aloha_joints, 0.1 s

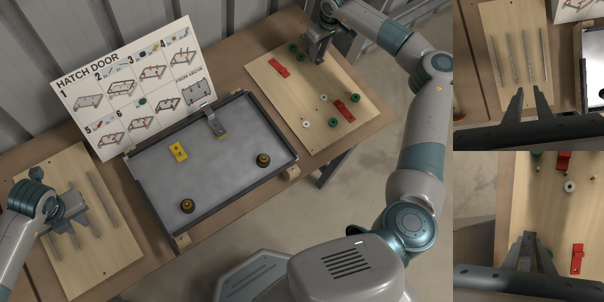R joints 83 58 -87 71 -93 86 14, 662 -541 13, 0 0 -100, 2 100 0, 31. L joints 97 65 -87 116 -84 97 -128, 518 370 137, 0 0 -100, 0 -100 0, 26. Torso joints 671. Base. Camera 139 155 1169, 31 -20 -93, -53 -85 0
[1.685, 1.128, -1.517, 2.025, -1.461, 1.685, -2.235, 0.20, 1.446, 1.011, -1.512, 1.241, -1.619, 1.503, 0.251, 0.24, 0.671, 0.000, 0.000, 0.000]

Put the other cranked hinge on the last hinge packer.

[1.685, 1.128, -1.517, 2.025, -1.461, 1.685, -2.235, 0.20, 1.457, 1.012, -1.510, 1.250, -1.618, 1.516, 0.259, 0.00, 0.671, 0.000, 0.000, 0.000]
